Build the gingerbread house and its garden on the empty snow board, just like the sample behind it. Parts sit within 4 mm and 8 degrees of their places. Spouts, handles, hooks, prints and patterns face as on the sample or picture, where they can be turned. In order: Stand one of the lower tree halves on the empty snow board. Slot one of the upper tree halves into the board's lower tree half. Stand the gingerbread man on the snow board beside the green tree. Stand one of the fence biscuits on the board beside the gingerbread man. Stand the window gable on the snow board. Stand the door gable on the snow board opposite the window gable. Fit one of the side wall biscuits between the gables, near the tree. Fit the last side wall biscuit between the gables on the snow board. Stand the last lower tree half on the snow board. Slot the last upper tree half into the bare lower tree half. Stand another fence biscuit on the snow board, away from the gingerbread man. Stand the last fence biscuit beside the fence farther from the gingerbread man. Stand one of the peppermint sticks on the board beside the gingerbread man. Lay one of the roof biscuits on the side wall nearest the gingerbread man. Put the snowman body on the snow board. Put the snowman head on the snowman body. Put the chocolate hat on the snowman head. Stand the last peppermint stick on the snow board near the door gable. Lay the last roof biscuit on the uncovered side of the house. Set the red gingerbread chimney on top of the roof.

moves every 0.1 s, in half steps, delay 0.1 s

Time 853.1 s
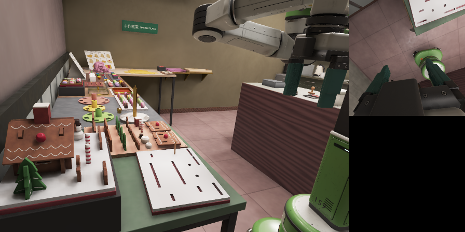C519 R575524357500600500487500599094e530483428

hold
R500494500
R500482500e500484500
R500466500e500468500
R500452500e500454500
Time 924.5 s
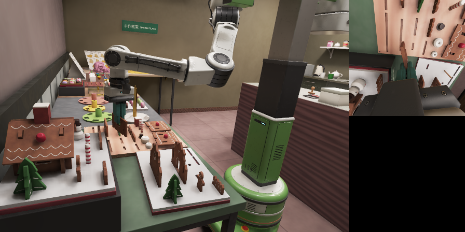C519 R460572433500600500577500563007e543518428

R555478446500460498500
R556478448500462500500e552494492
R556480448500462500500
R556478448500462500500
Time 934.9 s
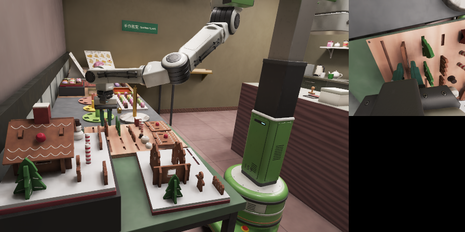C519 R433596481500600500594500535021e508522449

hold
R500500502500500500487
R500498500
hold
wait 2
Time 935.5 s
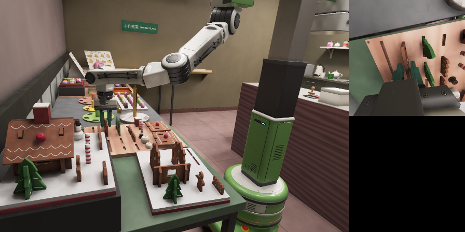C519 R433596481500600500594500535021e508522449

hold
hold
hold
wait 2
R502476500
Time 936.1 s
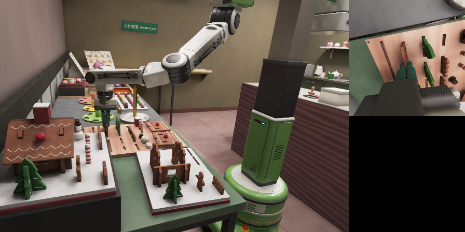C519 R433596481500600500594500535007e508522449

R505454495500496500500
R523446476500484500500
R545454455500472500500
R558464441500466500500e565498452
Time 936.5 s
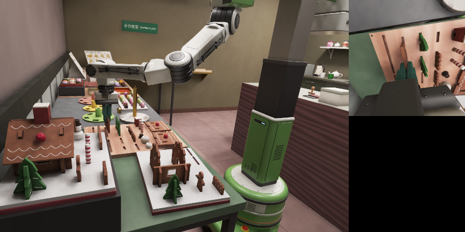C519 R438586476500600500589500545007e514520443

R560474441500464500500e568500455
R560478441500462500500
R562478438502460500500
R562478438501462498500
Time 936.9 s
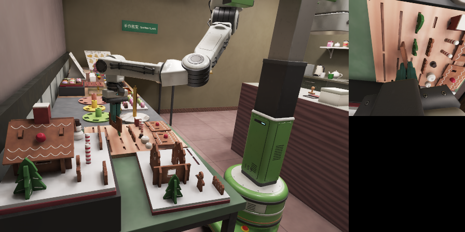C519 R449582465499600500576501565007e525520436

R560478439500462498500
R560478441500462498500
R562478438500462500500
R562478438500462500500e570498484
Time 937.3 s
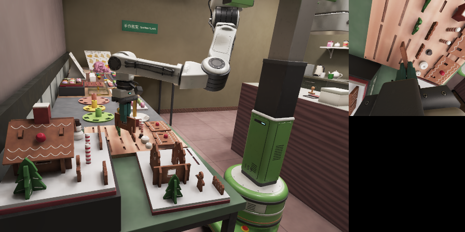C519 R463577451500600500552500585007e544522431

R562478438500462498500e569494486
R560478439500462498500e566496491
R560478441500462500500e565500495
R562478440500462500500e563500498
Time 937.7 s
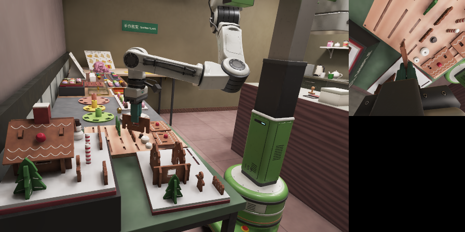C519 R476572438500600500527500596007e558522429

R562478438500462500500e564498500
R560478439500462498500e558488495
R560478439500462498500e558470486
R560478439500462500500e557470491
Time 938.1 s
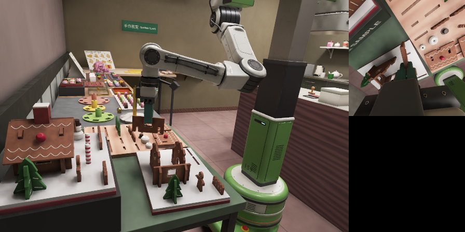C519 R487568427500600500503500600007e568521428

R560482441500464500500e555482499
R554500448500468500500
R543522457500474500500
R525538474500484500500
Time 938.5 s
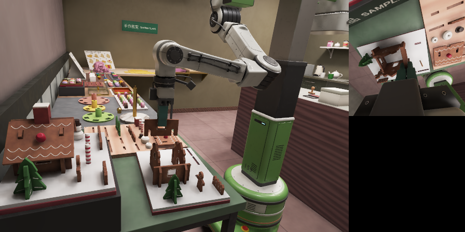C519 R499567415500600500478500597007e580517428

R510544489
R502530500500498498500
hold
R498500500500500500500
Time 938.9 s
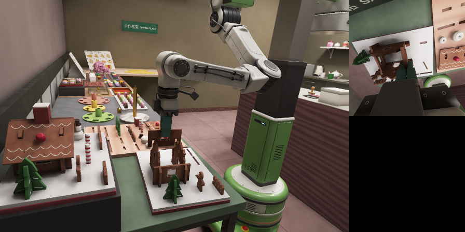C519 R501574413500600500473500596007e582521431

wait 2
R500500500
R500506500
R500510500
R500510500
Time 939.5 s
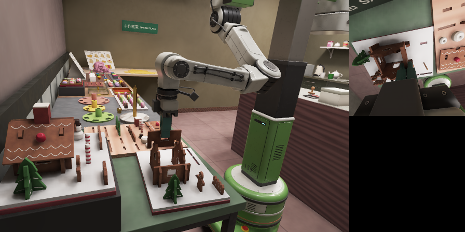C519 R501575413500600500473500596007e582521431

R500510500
R500512500
R500512502
R500510502
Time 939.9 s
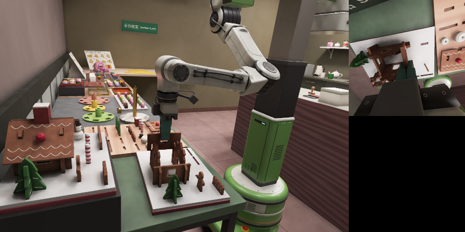C519 R501577413500600500473500596007e582522432

R500510500
R500510500
R500510500
R500510500
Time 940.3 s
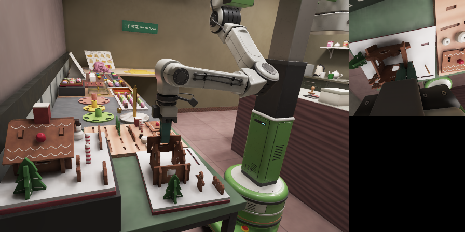C519 R501580413500600500473500596007e582523433

R500510500
R500510500
R500510500
R500510502
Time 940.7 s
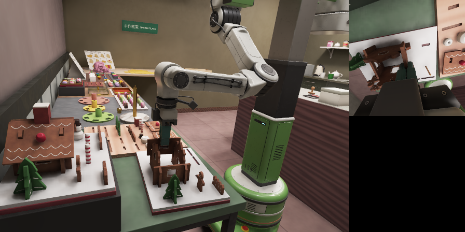C519 R501582413500600500473500596007e581524433

R500510502
R500510500
R500510500
R500510500
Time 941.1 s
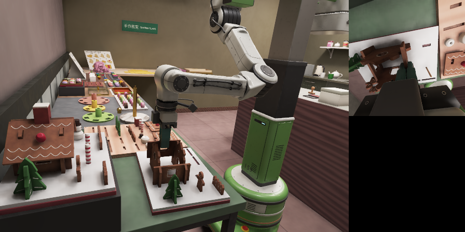C519 R501585413500600500473500596007e581525434

R500510500
R500512500
R500512500
R500510500
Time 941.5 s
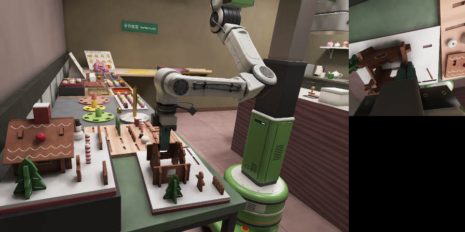C519 R501587413500600500473500596007e581526435

R500510500
R500510502
R500510502
R500510500
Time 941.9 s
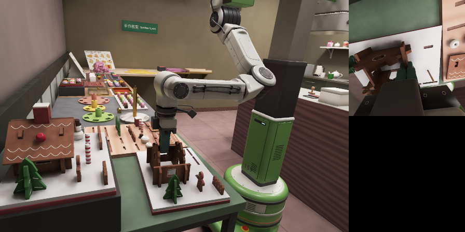C519 R501589413500600500473500596007e581527435

R500510500
R500510500e500498500
R500510500e500498498
R500506500
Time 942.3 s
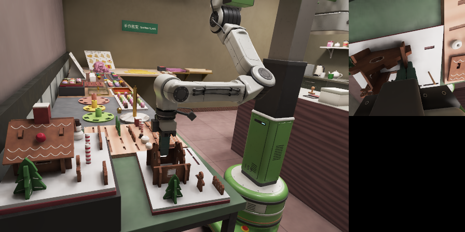C519 R501592413500600500473500596007e581527436

hold
R500500500
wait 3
R500500502500498500514
hold
R500500500500500500500
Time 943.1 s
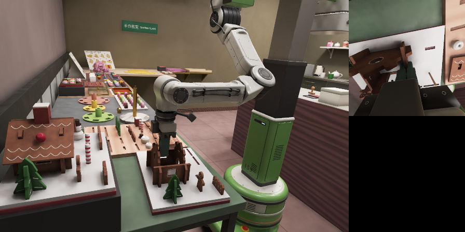C519 R501592413500600500472500596007e581528436

hold
R500498500
hold
R500488500
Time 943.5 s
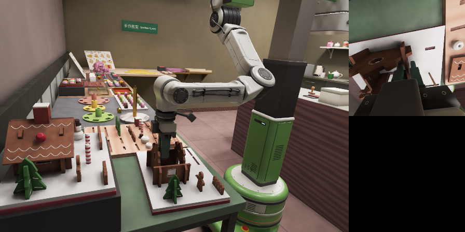C519 R501592413500600500472500596021e581528436

R500468500
R494452508500506500500
R481450525500516500500
R468460540500526500500
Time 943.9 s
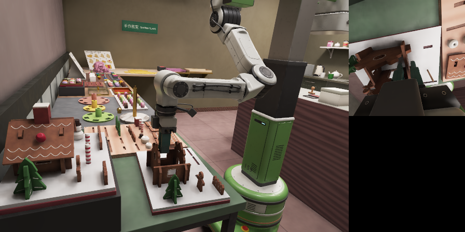C519 R500585414500600500475500597021e580525433

R460478550500534500500
R455490556500536500500
R455496556500536500500
R455496556500538500500e458490487
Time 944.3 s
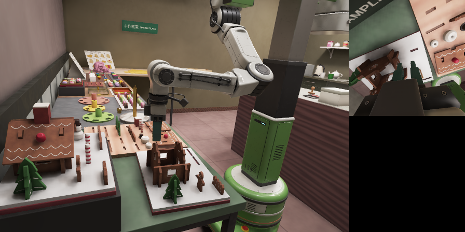C519 R492581424500600500499500600021e573524431

R455498556500538500500
R455498556500538500500
R454496556500536500500
R455496556500536500500
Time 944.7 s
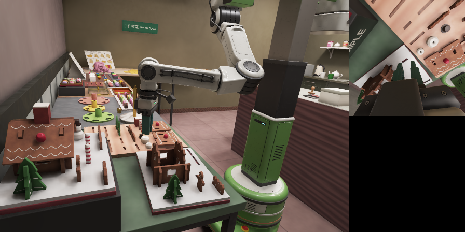C519 R483581434500600500523500597021e566522429

R455496556500536500500
R455496556500538502500
R455496556500538502500
R455496556500536500500
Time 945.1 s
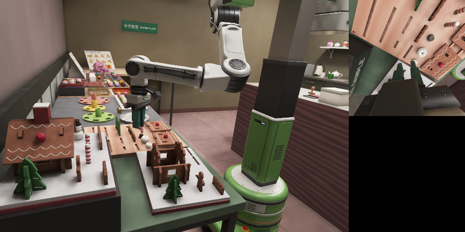C519 R474580446500600500548500588021e555521429

R455496556500536500500
R455496556502538500500e437486504
R455496556500538500500e438484506
R455496556500536500500e437488511
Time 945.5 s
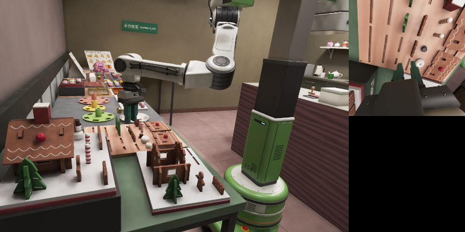C519 R464579458500600500570500572021e542520429

R455496556500536500500e438490515
R455498554500536502500e438490517
R455500556500538502500
R462512548500532500500
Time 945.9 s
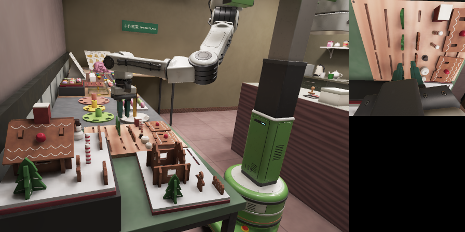C519 R454579471500600500588500548021e526516433

R475528533500520500500
R487534515500510500500
R497520505
hold
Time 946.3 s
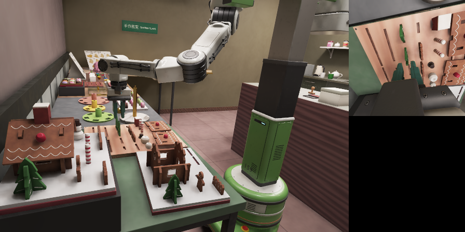C519 R449584477501600500594500535021e521518437

R500500500
hold
R500500500
hold
R500508500
R500524500
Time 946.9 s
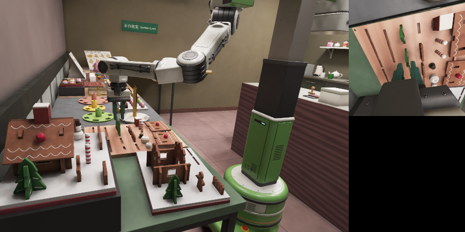C519 R449584477500600500594500535021e521518437

R502538501
R502542501
R500534500
hold
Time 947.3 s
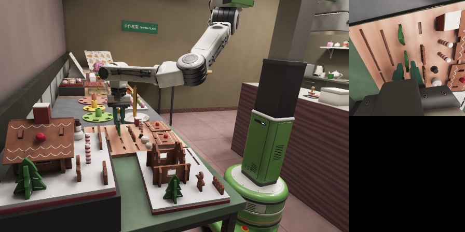C519 R449592477500600500594500535021e522522439

R500504500
R500498500500500502487
hold
hold
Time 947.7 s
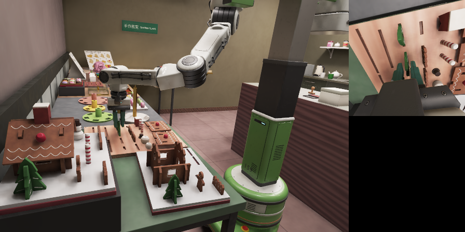C519 R449593477500600500594500535021e522522439

R500500500
hold
hold
hold
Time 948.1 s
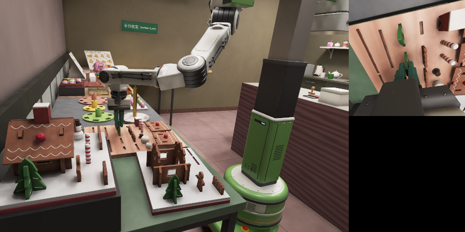C519 R449593477500600500594500535007e522522439

hold
R502476500
R505452495
R519436475
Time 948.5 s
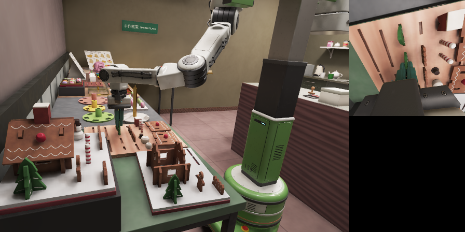C519 R449590477499600500594501535007e522522439

R539438454500502498500e541466457
R558458433500504498500e565472454
R568486422500504500500e585484458
R573500417502504500500
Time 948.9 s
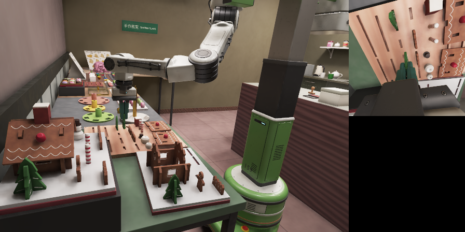C519 R458580466500600500594500533007e530516431

R573502415502504500500
R573502415500504500500
R573502415500504498500
R573500415500506498500
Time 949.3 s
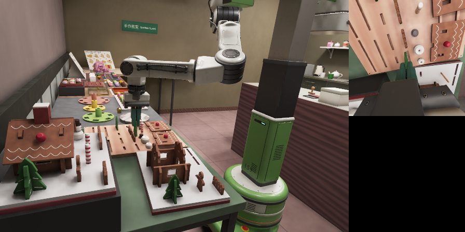C519 R473581448499600500595501531007e550514425

R571502418
R563512426500504500500e570484494
R551522439
R530536462
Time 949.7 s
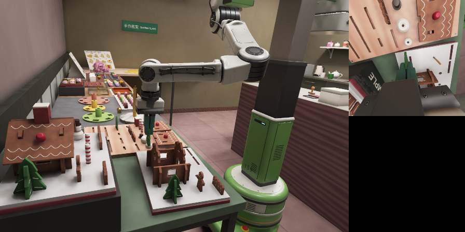C519 R487583432500600501596500528007e567511423

R513542485
R504530499
hold
hold
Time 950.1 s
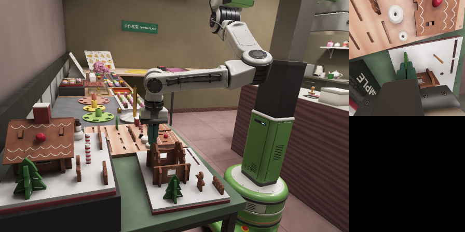C519 R490589428500600501596500527007e571513424

hold
R500500500
R498504500
R498506500
R500508502
R500508500
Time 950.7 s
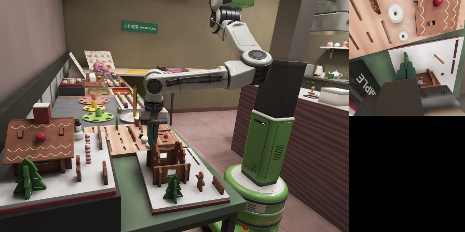C519 R490590428500600500596500527007e571514424

R500508500
R500508500
R500500500
hold
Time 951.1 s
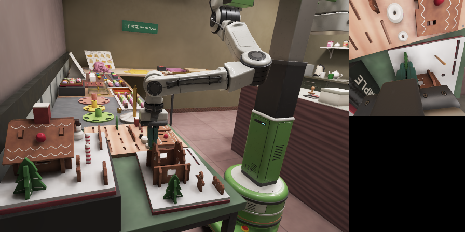C519 R490592428500600500596500527007e571514425

hold
hold
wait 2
R500498502498500500500
R500496502496502501500
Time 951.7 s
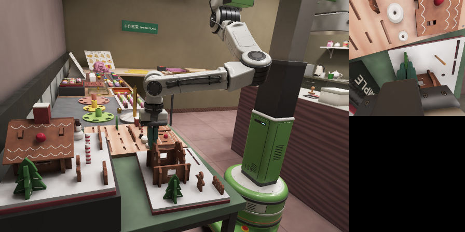C519 R490591429500600500596500527007e571514425

R501496504
hold
hold
R500504500
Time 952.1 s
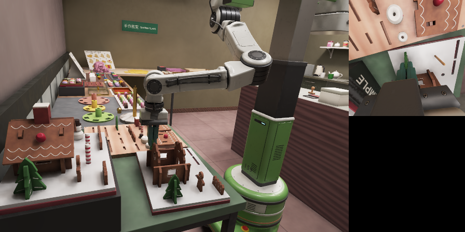C519 R490591429500600499596501527007e571514424

R500508500
R500508500
hold
hold
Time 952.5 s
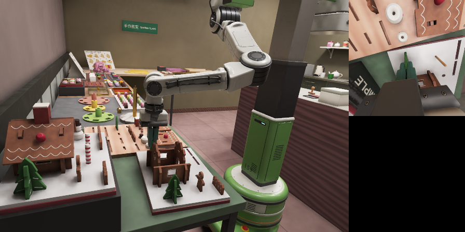C519 R490592429500600499596501527007e571514425

R500500500500500500514
hold
hold
hold
hold
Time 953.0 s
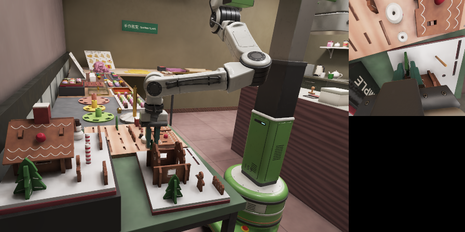C519 R490592429500600499596500527021e571514425

R500482500
R500460502
R488446519
R469446544500498500500
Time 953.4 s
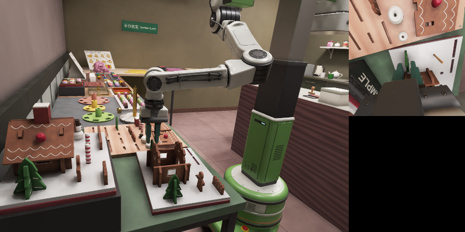C519 R489585430500600499596501527021e571512423

R450462569
R440480584500496498500
R435492591
R435496593500496500500
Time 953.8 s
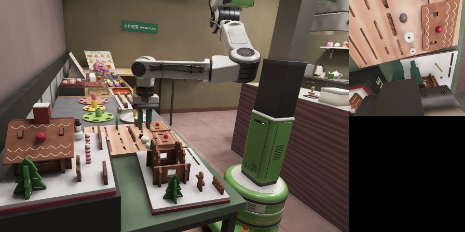C519 R478580446500600499596500529021e556513424

R435496591e414514518
R435496591502496501500e411510523
R435494589
R435494591500498500500
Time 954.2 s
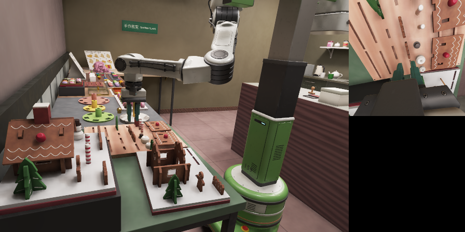C519 R466579463500600499595500531021e542515427

R435494591500496500500
R435494591
R435496589500496502500
R437500589
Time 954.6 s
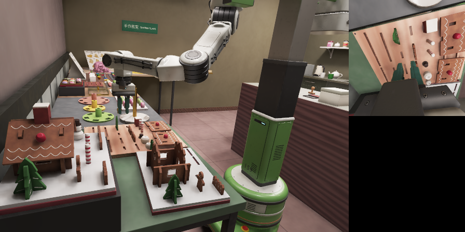C519 R452578482500600499594500533021e523517435

R452516569
R474534539e468508530
R489532515500498502500
hold
